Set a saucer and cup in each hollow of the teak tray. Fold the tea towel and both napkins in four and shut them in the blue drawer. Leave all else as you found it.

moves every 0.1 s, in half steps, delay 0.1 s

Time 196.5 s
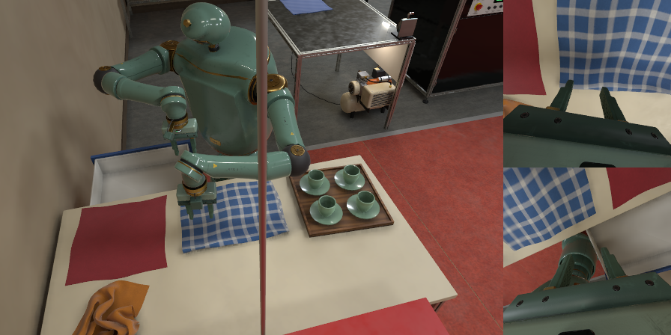C544 R436708482502600500400502495051e371656519 L452721422500600500600500504050e524675435

hold
R501498502501500502500
R501498502
hold
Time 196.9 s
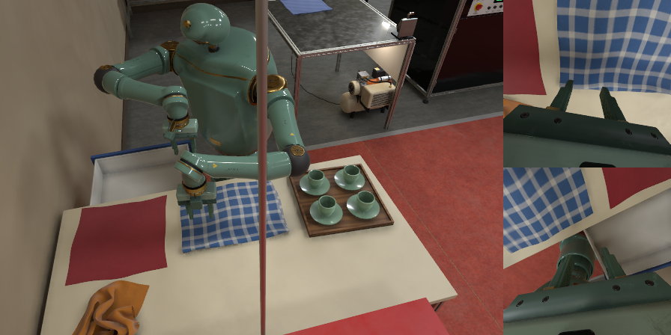C544 R435708483500600500400500497051e372655518 L452721422500600500600500504050e524675434

hold
B500500507
B501499523
B502498540
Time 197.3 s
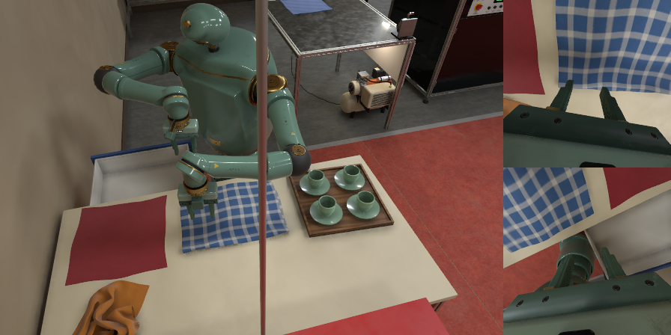C544 R436708482500600500400500495051e372654517 L454721422500600500600500505050e525675435

B502498552
B502498555
B502498549
B501498534
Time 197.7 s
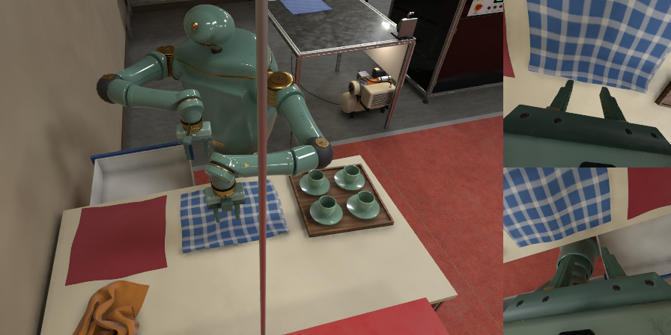C544 R447708477500600500402500482051e379654503 L473721420500600500598500518050e542675442

hold
hold
hold
hold
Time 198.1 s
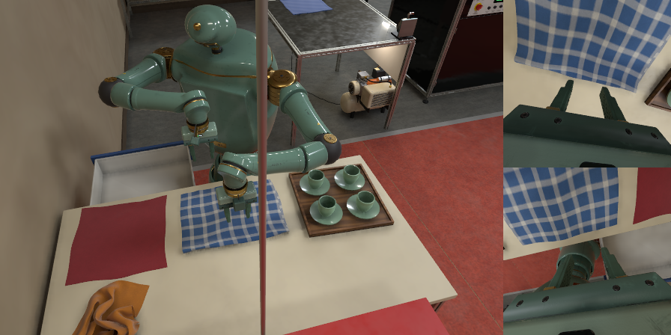C544 R452708476500600500403500476051e383654497 L481721420500600500597500524050e549675447

hold
hold
R501500502
R508508497 L500504500
R515518494 L500508500
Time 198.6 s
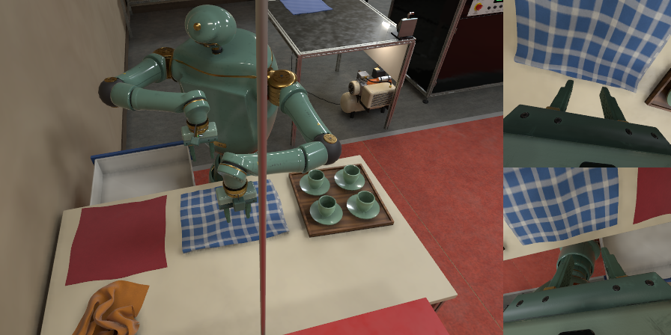C544 R452709475500600500403500476051e382654497 L481721420500600500597500524050e548675447

R523530492 L500514500
R526536490 L498518501
R528538490 L497520499
R528540490 L499520498
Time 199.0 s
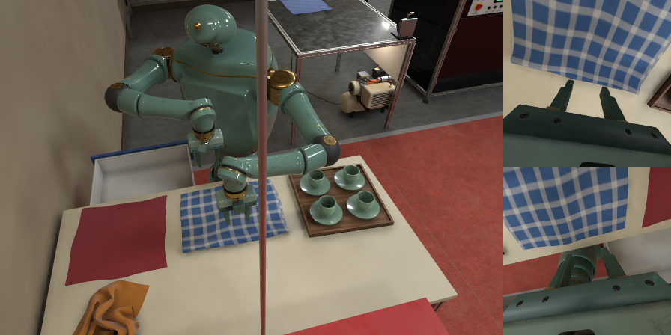C544 R457715473500600500403500476051e387658495 L480724419500600500597500524050e548677447

R530540489 L500520500
R530540489 L500520500
R530538489 L497518499
R528538490e530538493 L497518499
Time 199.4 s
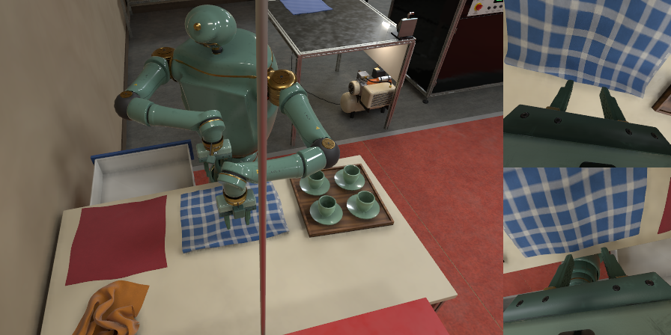C544 R463724471500600501403500476051e393665493 L480729419500600500597500524050e548679447

R526534490 L500516500
R524532491 L500514500
R519524493 L499512498
R514518497 L498508501499500498500
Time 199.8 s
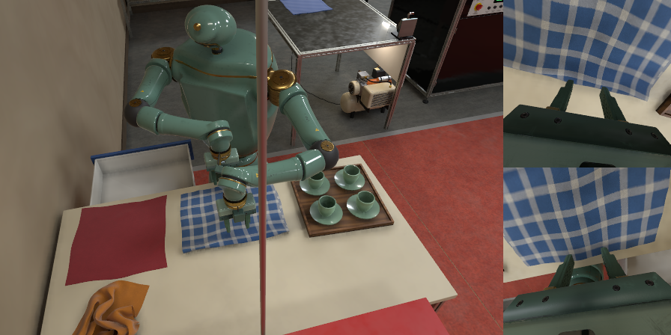C544 R469732469500600500403500476051e400671492 L480732419500600500597500524050e547682447

R506508498 L498504501
hold
hold
L501498502
R501500502 L501500502
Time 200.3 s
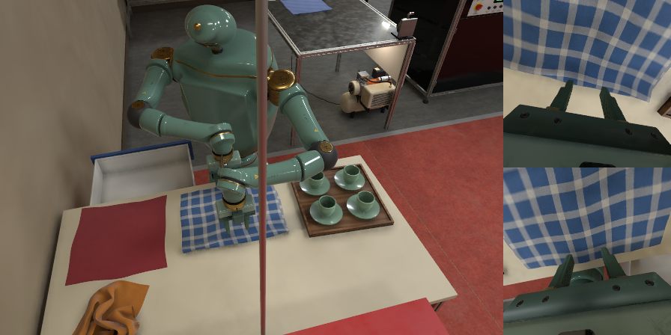C544 R470733468500600500403500476051e401673492 L480734418500600500597500524050e547682447

R501508502 L499506503
R501516502500502500500 L499514503500502500500
R500524500500504500500 L497522503500504500500
R502530499500504500500 L495530504499504503500
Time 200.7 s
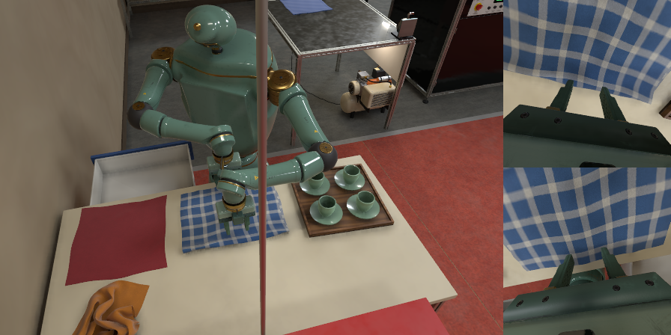C544 R470735469500600500403500477051e402674492 L479735419501600500597500524050e547683447

R502532499500504500500 L497532503499504503500
R501532502 L499530503
R501524502 L499522503
R500516500 L501514502
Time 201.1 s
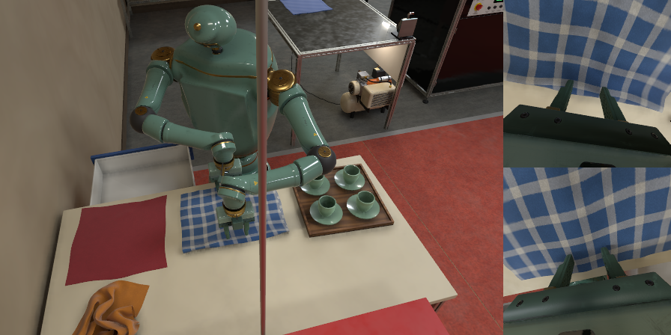C544 R470743468500600500402500479051e402679492 L479743419499600500598501521050e546687448

L501506502
hold
hold
hold
R499502503 L500502500
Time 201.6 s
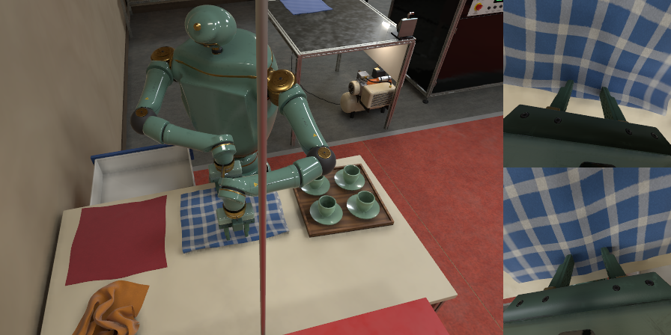C544 R470744468500600500402500479051e403680493 L479744419499600500598501521050e546688448

R499504503 L500504500
R500504500 L501504502
R500504500 L501504502
R501504502 L501506502
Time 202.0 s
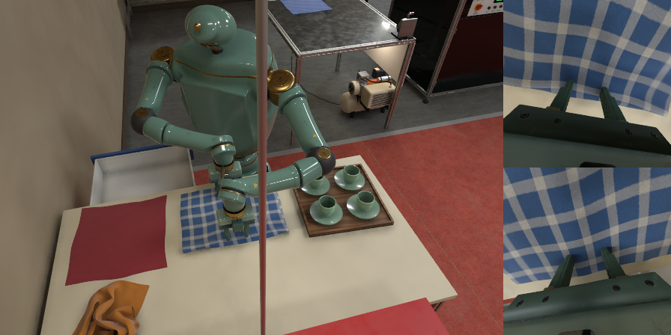C544 R470745468500600500402500479051e402681493 L479745419499600500598501521050e546689449

R501506502 L500506500
R501506502500500500497 L500504500
R501506502500500500508 L500506500
hold
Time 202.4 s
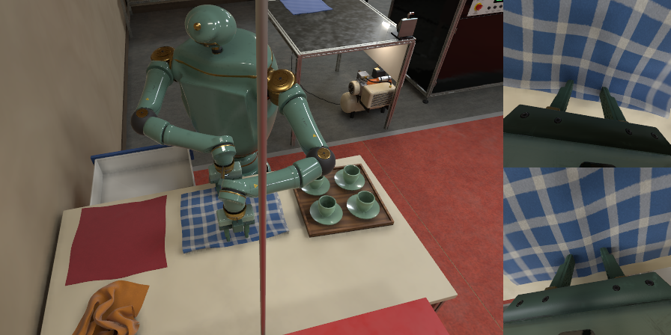C544 R470746468500600500402500479049e403681493 L479746419499600500598501521050e546689449

hold
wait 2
R500506500500500500492 L500506500500500500490
L500504500500500500490
R500504500 L501504502500500500503
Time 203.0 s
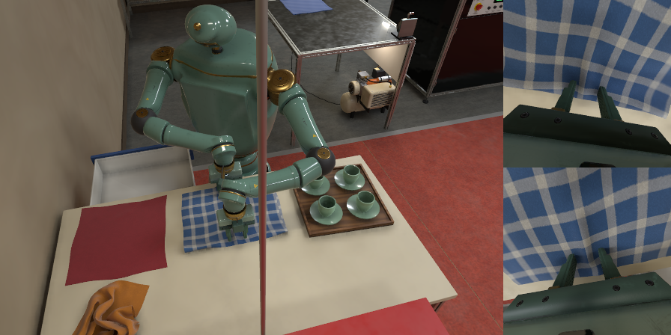C544 R470746468500600500402500479042e402681493 L479746419499600500598501521041e546689449

hold
R500504500500500500493 L501506502502500499490
L501506502502500499490
L501504502500500500490
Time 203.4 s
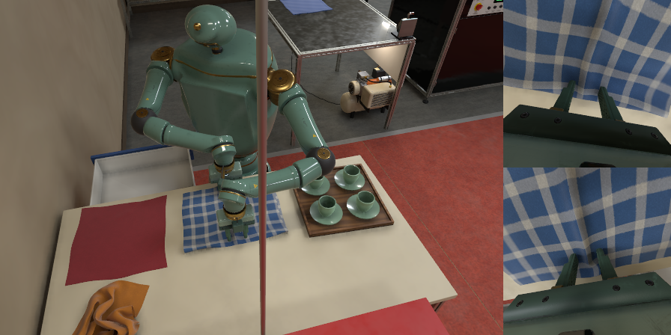C544 R471746468500600500402500479035e403681493 L479746419499600500598501521043e546689449

hold
hold
L501506502
L500506500502500499503
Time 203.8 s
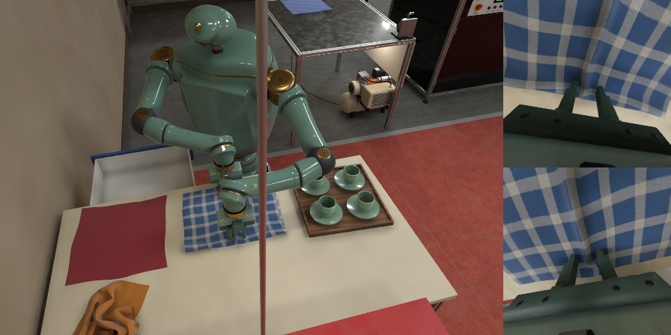C544 R471746468500600500402500479035e403681493 L479746419499600499598501521034e546689449

hold
R498506501500500500493 L501506502500502500490
L501504502500502500490
hold
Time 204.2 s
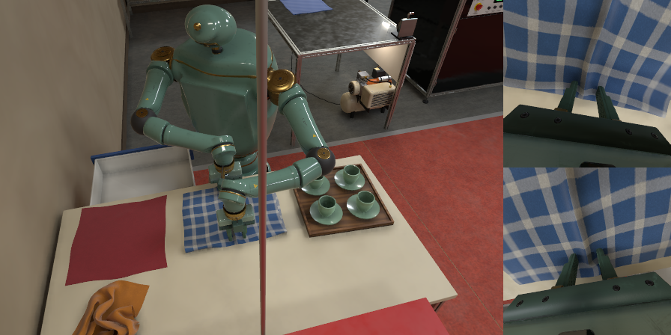C544 R470746468500600499402500479029e402681493 L479746419499600500598501521028e546689449

R501504502 L500506500500500500503
R501504502502500499493 L500506500500500500495
hold
hold
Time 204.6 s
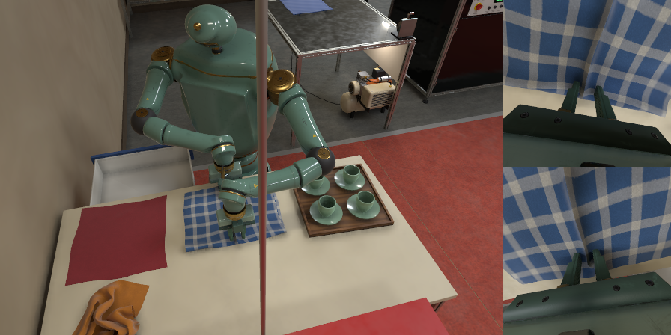C544 R470746468500600500402500479023e402681493 L479746419499600500598501521024e546689449

R500506500
R500506500500500500492 L501504502500500500491
hold
R500504500 L500506500
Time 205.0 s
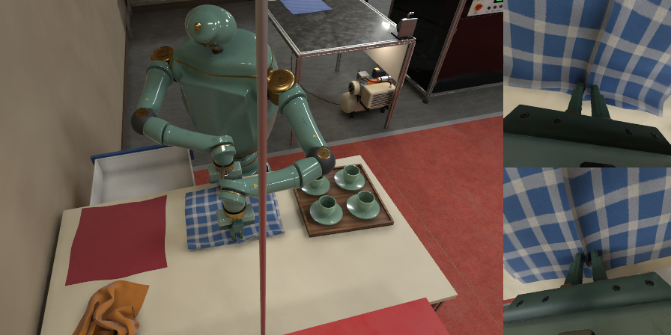C544 R470746468500600500402500479016e402681493 L479746419499600499598501521016e546689449

hold
R500504500500500500494 L500506500500500500494
hold
R500506500 L501504502
hold
R500504500500502500495 L500506500502500499495
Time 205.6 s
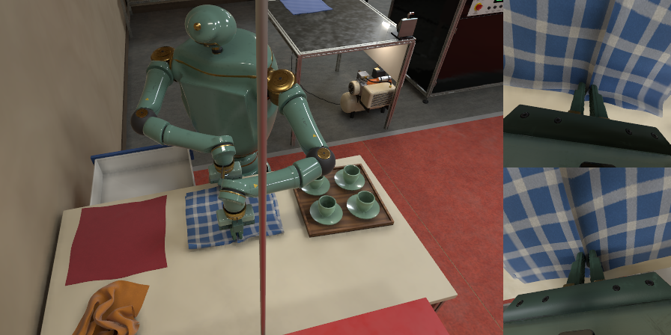C544 R470746468500600500402500479010e402681493 L479746419499600499598501521010e546689449

R500504500500502500495 L500506500502500499495
hold
R501506502
hold
hold
R500504500
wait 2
R501506502
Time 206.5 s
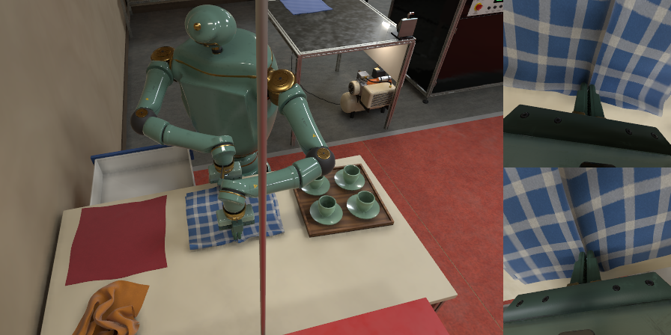C544 R470746468500600500402500480003e402681493 L478746419499600500598501521003e546689449

hold
hold
R500504500
hold
hold
R501506502
hold
hold
R500504500
hold
hold
hold
R501506502
hold
hold
R500504500
hold
hold
hold
R501506502
hold
hold
R500504500
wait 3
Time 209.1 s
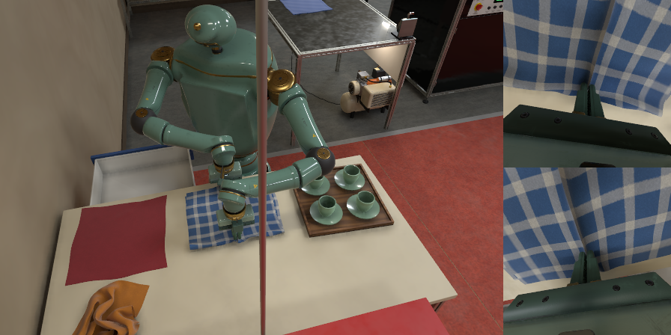C544 R470746468500600500402500480003e402681493 L478746419499600500598501521003e546689449

R501506502
hold
hold
R500504500
hold
hold
hold
R501506502
hold
hold
R500504500
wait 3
R501506502
hold
hold
R500504500
hold
hold
R501498502 L500498500
R501490502 L500492500
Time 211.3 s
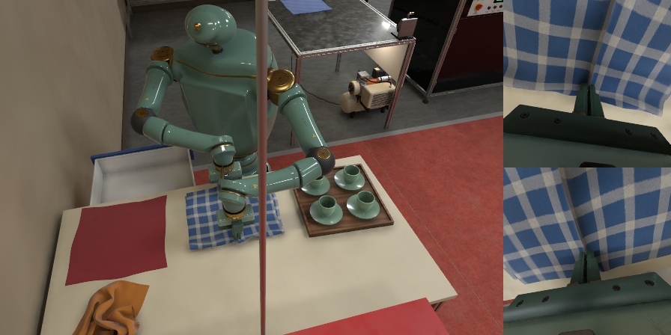C544 R470746468500600500402500480002e402681493 L478746419499600500598501521003e546689449

R500482500 L501482502
R501474502 L501474502
R501472502 L500470500
R501472502 L500472500
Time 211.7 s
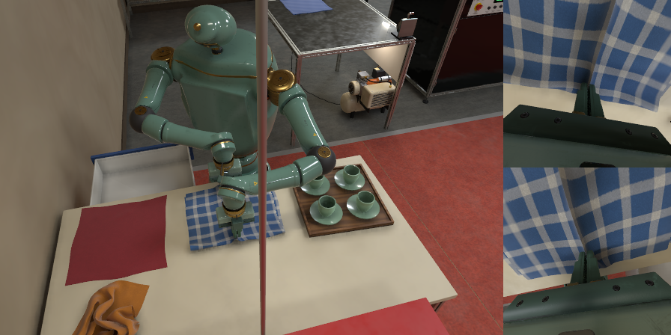C544 R470741468500600500402500480002e402679492 L478742419500600500598500521003e546687448

R500472500 L501472502
R500474500 L501472502
R500476500 L500476500
R501478502 L498478501
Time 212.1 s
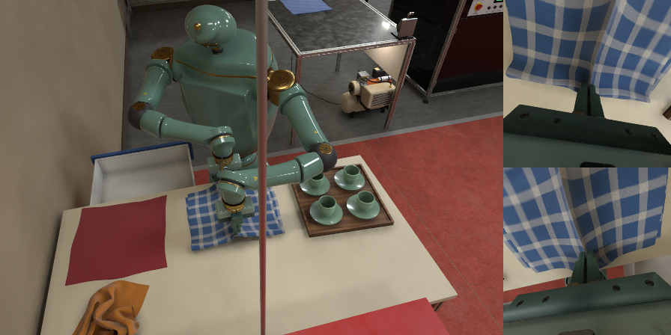C544 R470736468500600500402500480002e402674492 L479736419500600500598500521003e547684447

R501482502 L499482503
R500486500 L501486502
hold
hold
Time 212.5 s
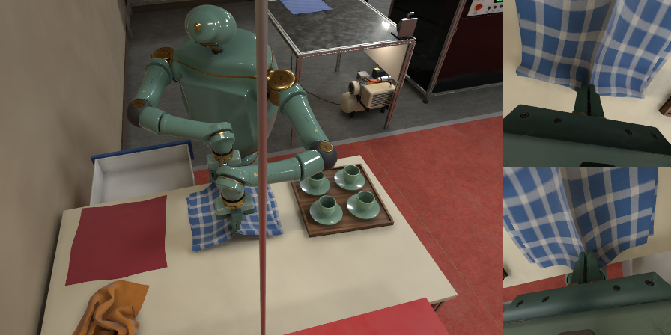C544 R470732468500600500402500480002e402672492 L479732419500600500598500521003e547682447

R501500502
hold
R501498502 L500498500
R501492502 L500492500
R500482500 L501482502
R500474500 L501474502
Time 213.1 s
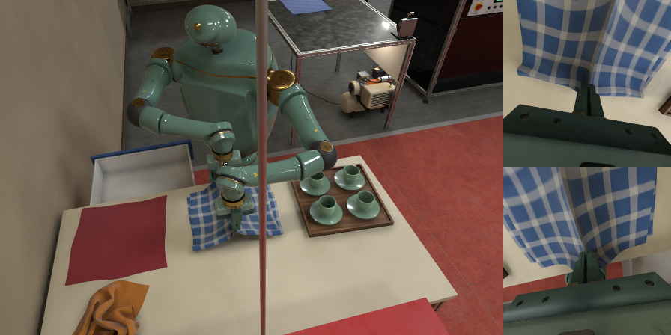C544 R470732468500600500402500480002e402671492 L479732419500600500598500521003e546682447

R501468502 L500468500
R501466502 L498466501
R501464502 L499464503
R501466502 L501464502
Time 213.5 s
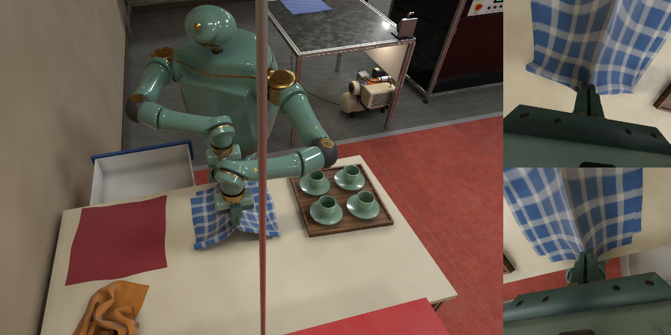C544 R470726468500600500402500480002e401666492 L479726419500600500598500521003e547678446

R498466501 L501464502
R498466501 L500466500
R500464500 L498466501
R503464501e503484501 L499464503
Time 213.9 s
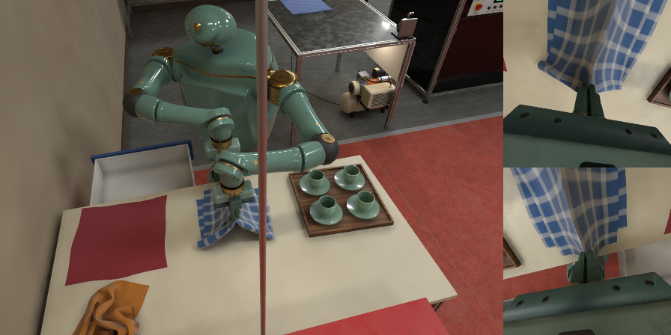C544 R470718468500600500402500480002e401661492 L479718419500600500598500521003e546674446

R501466502 L501466502
R501466502 L500466500
R501466502 L500466500
R501466502 L499464503
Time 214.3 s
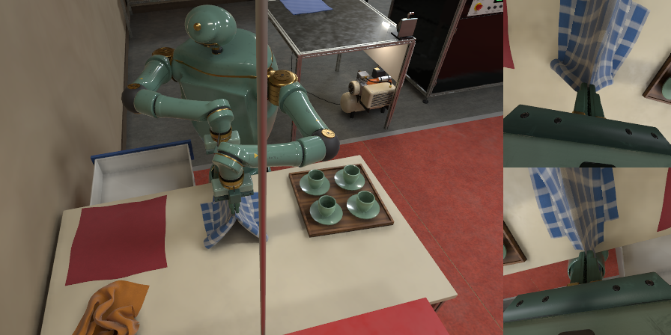C544 R470711468500600500402500480002e402657492 L479711419500600500598500521003e546669445

R501466502 L499464503
R500468500 L501468502
R500472500 L501472502
R501478502 L501478502501500502500
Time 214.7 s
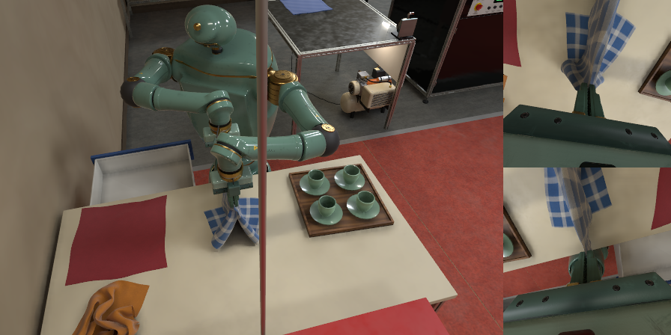C544 R470704468500600500402500480002e402651493 L479704419500600500598500521003e545665445

R501484502 L500484500
R501490502 L500490500
hold
hold
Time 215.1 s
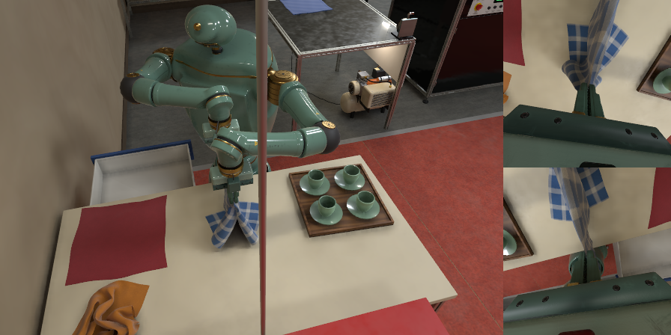C544 R471700468500600500402500480002e402649494 L479700419500600500598500521003e545663445

hold
hold
hold
hold
